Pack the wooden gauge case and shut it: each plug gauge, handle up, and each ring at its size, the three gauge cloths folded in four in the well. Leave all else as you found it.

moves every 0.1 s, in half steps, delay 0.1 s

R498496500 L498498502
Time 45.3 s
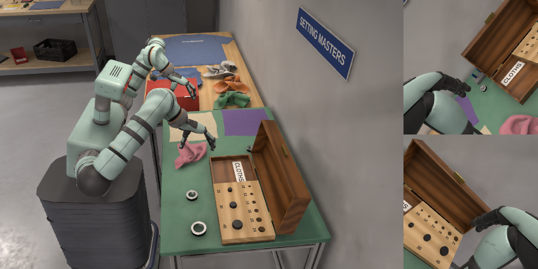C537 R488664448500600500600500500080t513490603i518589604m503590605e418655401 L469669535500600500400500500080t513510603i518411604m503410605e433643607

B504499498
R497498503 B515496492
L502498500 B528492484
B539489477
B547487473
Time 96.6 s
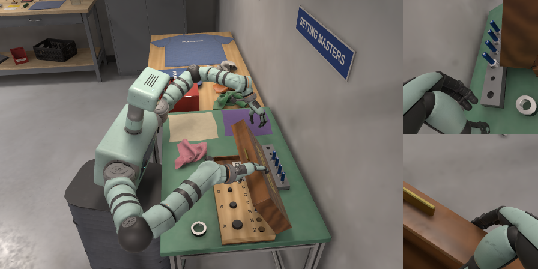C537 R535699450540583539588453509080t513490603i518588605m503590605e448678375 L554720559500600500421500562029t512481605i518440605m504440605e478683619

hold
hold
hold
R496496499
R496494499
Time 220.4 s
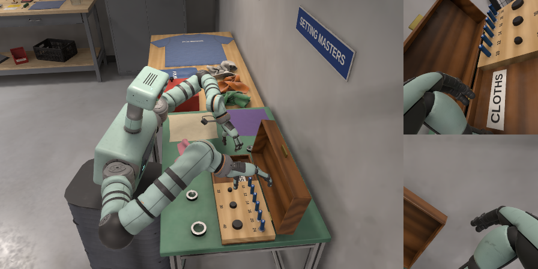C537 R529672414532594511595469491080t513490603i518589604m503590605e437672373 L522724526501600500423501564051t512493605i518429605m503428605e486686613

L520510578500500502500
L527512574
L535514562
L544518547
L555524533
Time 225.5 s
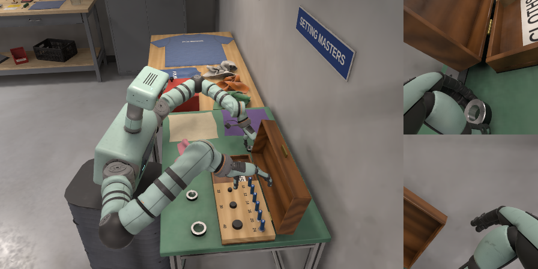C537 R529672414532594511595469491080t513490603i518589604m503590605e437672373 L547748547500600500423500564032t513483604i518438606m504439605e481697618

L481464498t500495499i499502499
L467460497t500496500
L454460496t500495499
L447460494t500493499i500504500m500503499
L446464490
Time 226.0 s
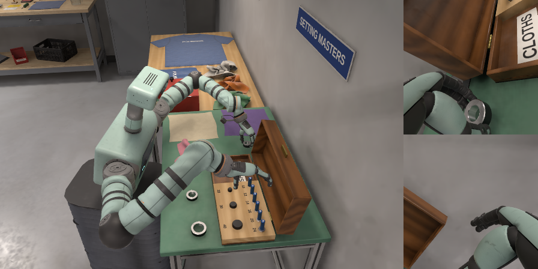C537 R529672414532594511595469491080t513490603i518589604m503590605e437672373 L540738546501600500423501564033t512484605i518438605m503439605e476690621

L447468481
L450474470500502500500i500504499
L456480461500504500500t500494499i500503499
L462488451500506502500t500495499i500502499m500502499
L465492444500508502500
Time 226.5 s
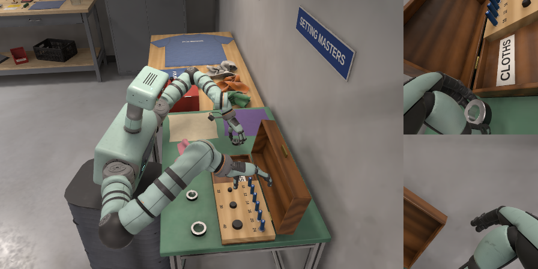C537 R529672414532594511595469491080t513490603i518589604m503590605e437672373 L527732538501600500425501566032t512484604i518438605m503439605e477688620

L466494442500506500500t500494499i500503500
L466494440498506500500t501491498i500506499m500504499
L470494439498508500500t501488498i500508499m500505499
L476494438500508500500
L481496437500508500500t500489498i499507499
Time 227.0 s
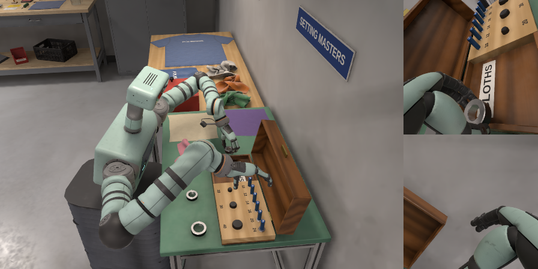C537 R529672414532594511595469491080t513490603i518589604m503590605e437672373 L519731523500600500429500570032t513483604i518438605m503439605e487691613

L489498435498508500500t500491498i499505499
L495498433498510500500t500492499i499504499m501503499
L497498433500510500500t500493499
L497498435500510500500t500494499i500503499
L497498435498510498500
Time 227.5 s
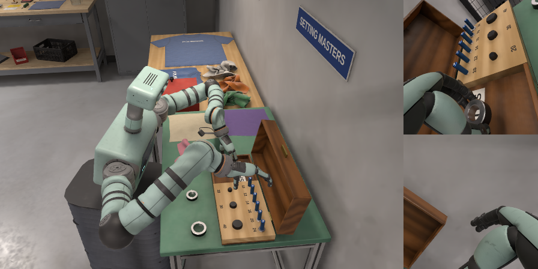C537 R529672414532594511595469491080t513490603i518589604m503590605e437672373 L517731503500600501436499576032t512483604i518438605m503439605e503694593

L497498435498510498500t500493499i500504500
L499500434500510498500t500491499i500505500
L501502434t501489498i499506499m500504499
L502504436498504500500t501490498
L501508442t500492499i499504499
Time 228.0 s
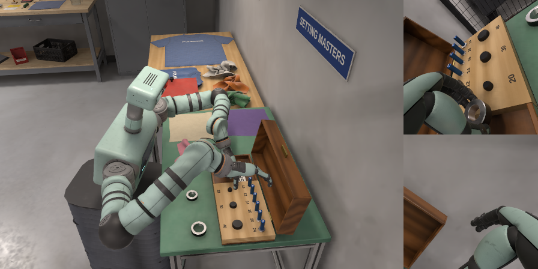C537 R529672413532594511595469491080t513490603i518589604m503590605e437672373 L517732484500600501442500581032t512483604i518438605m503439605e510696575

L501510451t500494499i500503500m500503499
L500508465
L499508480
L500504492t500494499
Lt500495499
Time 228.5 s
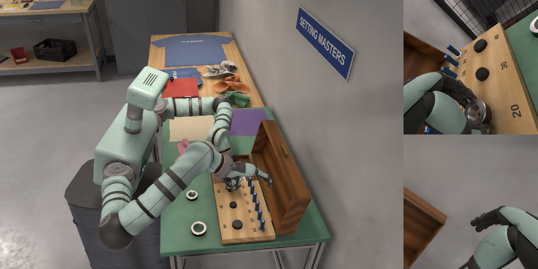C537 R529672413532594511595469491080t513490603i518589604m503590605e437672373 L518736473500600500442500582032t513483604i518438606m503439605e511699566

Li500502499
Lt500496500m500502500
Lt500495500
Lt500491499i500505500m500503500
Lt500490498m500504499
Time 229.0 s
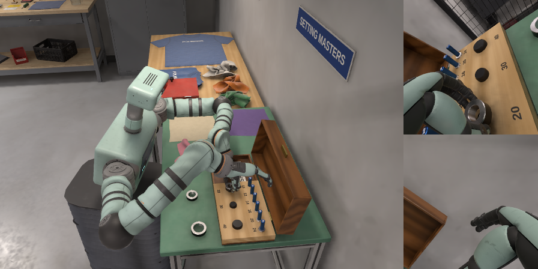C537 R529672413532594511595469491080t513490603i518589604m503590605e437672373 L518736473500600500442500582033t512484605i518438605m503439605e511699566

L499496504t500491498
Lt500494499i499504499
Lt500496499i499503499m501503499
Lt500497499i499502499
Lt500497500
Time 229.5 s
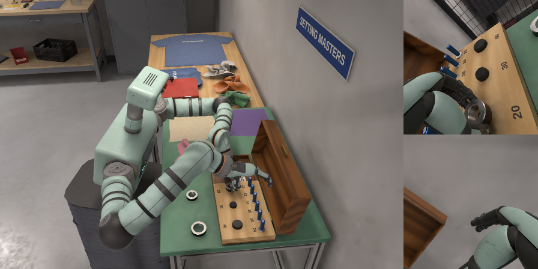C537 R529672413532594511595469491080t513490603i518589604m503590605e437672373 L518736473500600500442500582032t512483605i518438605m503439605e511699566

L497498503t500495500
L497500503t501491499i500505500m500503499
L497502503t501489498i500506499m500504499
L497504503t501491498i500505499
L498504502t500493499i500503499m500503499
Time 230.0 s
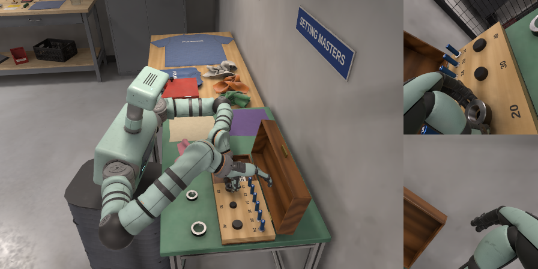C537 R529672413532594511595469491080t513490603i518589604m503590605e437672373 L518737473500600500442500582032t512483605i518438605m503439605e511700566

L498504502t500495499
L498504502i500502500
L498504500
L498502500t501493499i499503500
L498502502t501492499i499504499
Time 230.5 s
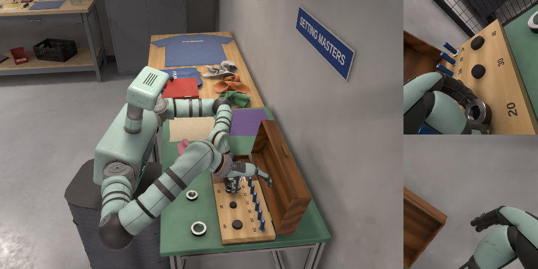C537 R529672413532594511595469491080t513490603i518589604m503590605e437672373 L518739473500600500442500582033t512484604i518438605m503439605e511701566

L498502502
L498502502t500493499
L498502502
L498496502t500492499i500504500
Lt501491499i500505500m500504500
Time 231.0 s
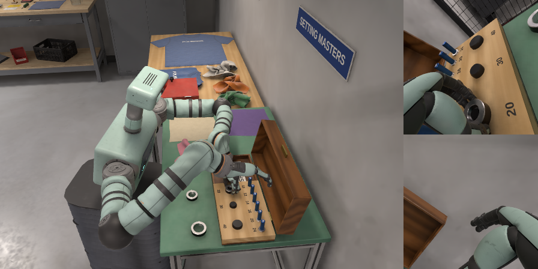C537 R529672413532594511595469491080t513490603i518589604m503590605e437672373 L518739473500600500443500582032t512484604i518438605m503439605e511701566

L498498502m500504499
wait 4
Lt500496500i500502500m500502500
Lt500501500i500499500m500499500
hold
Lt500502500i500498500m500498500
Lt500502500i500498500m500498500
Lt500503500i500496500m500496500
Lt500508500i500491500m500492500
Li499491499
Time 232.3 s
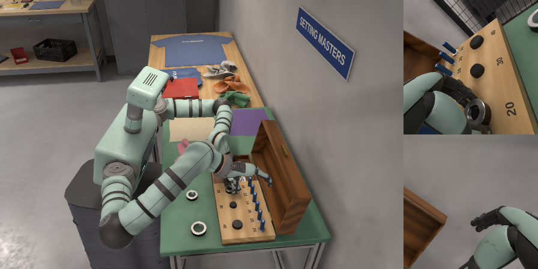C537 R529672413532594511595469491080t513490603i518589604m503590605e437672373 L518739473500600500442500582039t512487605i518435606m503436605e511701566

Lt500505500i499494500m501495500
Lt500501500i500499500
Li500502500
Li500502500
L498488502
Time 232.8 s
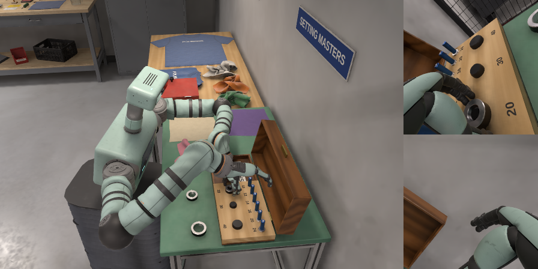C537 R529672413532594511595469491080t513490603i518589604m503590605e437672373 L518739473500600500442500582050t512492605i518429605m504429605e511701566

L498474502
L497466503
L497464503
L498472502
hold
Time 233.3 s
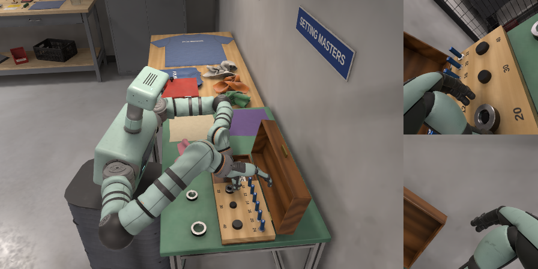C537 R529672413532594511595469491080t513490603i518589604m503590605e437672373 L518733473500600500442500582050t512492605i518429605m504429605e511697566

hold
L496498501t500501500i500499500m500498500
L484496502500504498500t500507500i500493500m500493500
L472496502500508498500
L460496503500510500500
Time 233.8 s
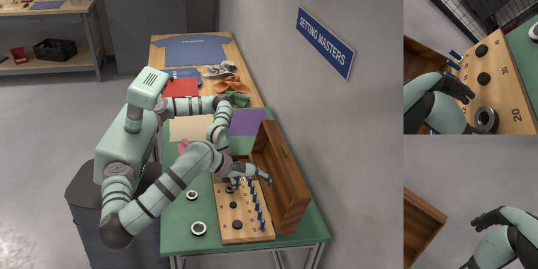C537 R529672413532594511595469491080t513490603i518589604m503590605e437672373 L515732473501600500445501583060t512497605i518424606m504424605e511696566

L448494504500512502500
L439494502500514500500
L434494501500516500500
L433494503500516502500
L433496503500516500500
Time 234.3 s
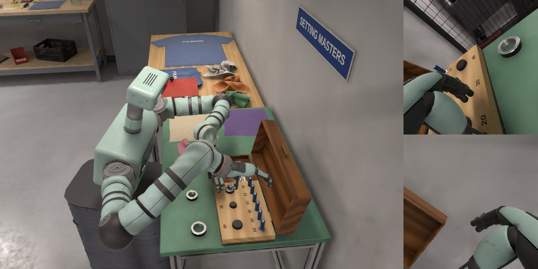C537 R529672413532594511595469491080t513490603i518589604m503590605e437672373 L499731473501600500457500590064t512499605i518422605m504423605e511694565

L433500503500516500500
L437504502500514502500
L445510502500508502500
L453516502
L462518503
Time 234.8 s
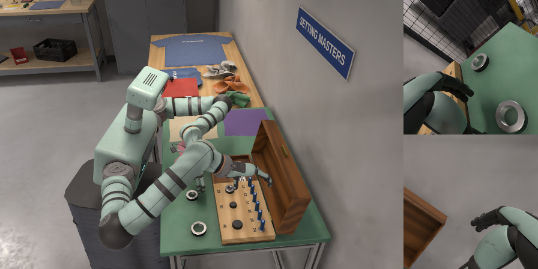C537 R529672413532594511595469491080t513490603i518589604m503590605e437672373 L483734473501600500466500594064t512499605i518422605m504423605e512694560

L472514502
L484506502
hold
L498498502
hold
hold
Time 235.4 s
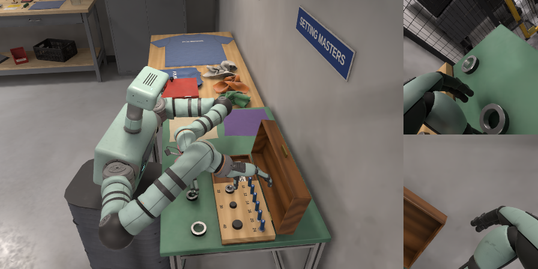C537 R529672413532594511595469491080t513490603i518589604m503590605e437672373 L479736473500600500466500594064t512499605i518422605m504423605e512694557

L498502500e500516502
L498508500
L498516502
L498520502
L500522500
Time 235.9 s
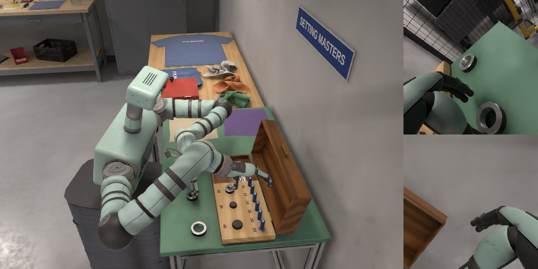C537 R529672413532594511595469491080t513490603i518589604m503590605e437672373 L479740473500600500466500594064t512499605i518422605m504423605e512699557

L498524500
L498522500
L498520500
L498516502
L498510502
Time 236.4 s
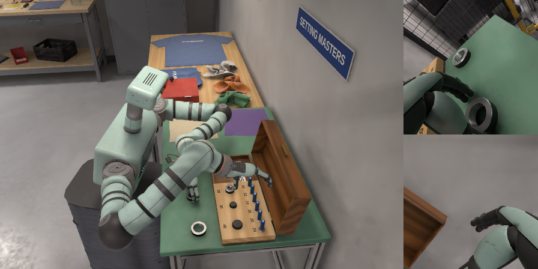C537 R529672413532594511595469491080t513490603i518589604m503590605e437672373 L479747472500600500466500594064t512499605i518422605m504423605e511704557

L498504502
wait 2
Lt501499500i500502500m500503500
Lt501494500i500508500m500508500
Lt500490500i500511500m500512500
Lt500490500i500511500m500510500
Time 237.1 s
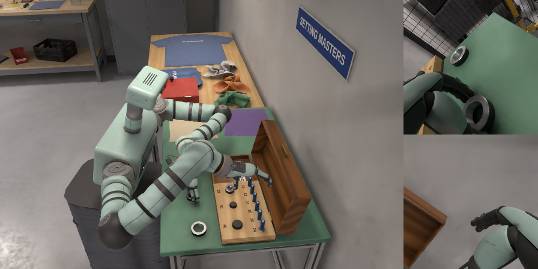C537 R529672413532594511595469491080t513490603i518589604m503590605e437672373 L479748472500600500466500594060t513498605i518425605m504425605e511705557

Lt500491500i500504500m500505500
Lt500498500i500504500m500503500
Lt500498500
Lt500492499i500507499m500504499
Lt501486498i500509499m500505499
hold
Lt501484498i499511499m500507499
Li499512498
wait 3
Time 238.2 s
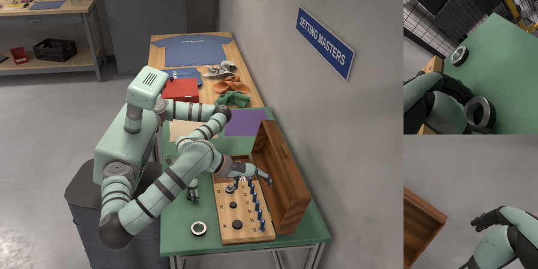C537 R529672413532594511595469491080t513490603i518589604m503590605e437672373 L479748472500600500466500594041t513490605i518435606m503436605e511705557

hold
hold
Lt500485498i500510499
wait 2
Lt500486498
Lt500487498i499509498m500505499
Lt500488499
Lt501488499i499508499
Lt501486499i500508499
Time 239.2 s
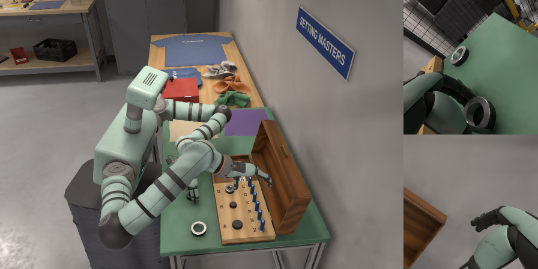C537 R529672413532594511595469491080t513490603i518589604m503590605e437672373 L479748472500600500466500594042t512490605i518436606m503436605e511705557

L498496502t501483497i500510498m501506498
L498488502
L498476500t501485498i499509498
L504466499m500505499
L510458498
L515454494t502483498i500510499m500506499
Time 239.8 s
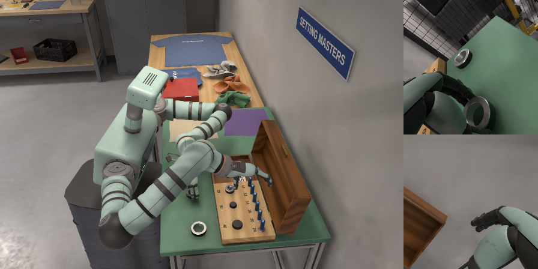C537 R529672413532594511595469491080t513490603i518589604m503590605e437672373 L480742472500600500466500594042t512490604i518436605m503436605e512699557

L521456491
L528464487500496500500
L533474484500490500500
L539484481500488498500t501485498i499510498
L545490480500486498500t500486498i499509498m500505498
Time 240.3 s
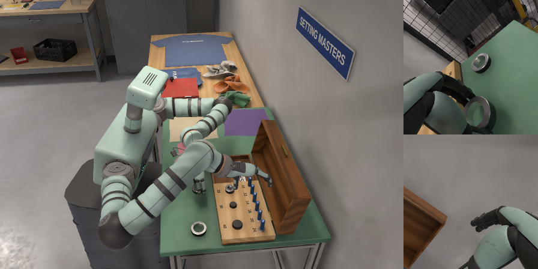C537 R529672413532594511595469491080t513490603i518589604m503590605e437672373 L488734468500600500461500592041t513490605i518436606m503436605e512693556

L547494479498484500500t500487499m500505499
L545496480498484500500i499508499e501512487
L545494480500484498500t501484498i499509498
L547494479500484498500t501483498m501506499
L547494479500484498500i500510498
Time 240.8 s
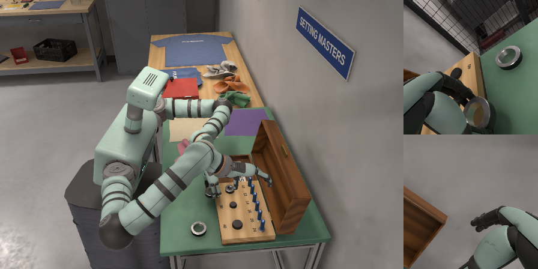C537 R529672413532594511595469491080t513490603i518589604m503590605e437672373 L502733462500600501448500585042t512490605i517436605m503436605e512694552

L545494480500486498500
L545496480498486498500
L543498480498486498500
L539502483500490500500
L534506486500494500500
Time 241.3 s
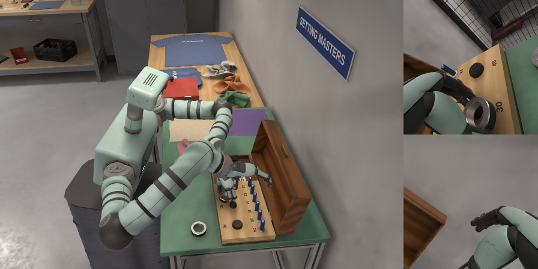C537 R529672413532594511595469491080t513490603i518589604m503590605e437672373 L514733456500600500438500578041t512490605i518436605m504436606e511694548

L523508491
L513510495
hold
hold
hold
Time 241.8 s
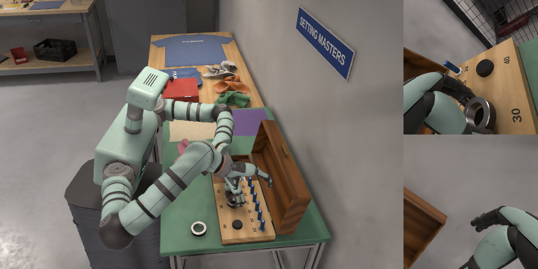C537 R529672413532594511595469491080t513490603i518589604m503590605e437672373 L520736453500600500436500576041t512490605i518436605m504436606e511696545

L498498500
L500500500
L500502500
L500502500
L498504502
